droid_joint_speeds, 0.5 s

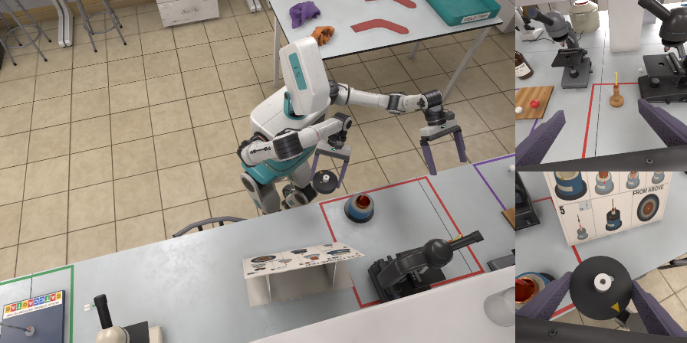R joints 142 3 -105 111 -56 97 154, 324 -81 195, 26 -48 -84, -88 -47 0, 99. L joints 81 38 -33 92 -119 93 16, 636 235 316, 73 -26 -63, -34 -94 0, 128. Torso joints 347. Base. Camera 685 -760 1449, -40 35 -85, 69 73 -3

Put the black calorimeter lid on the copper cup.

[0.09, -0.15, -0.09, -0.08, 0.11, -0.12, 0.00, 0.29, -0.01, 0.00, 0.00, 0.00, 0.00, 0.00, 0.00, 0.00, 0.002, 0.000, 0.000, 0.000]
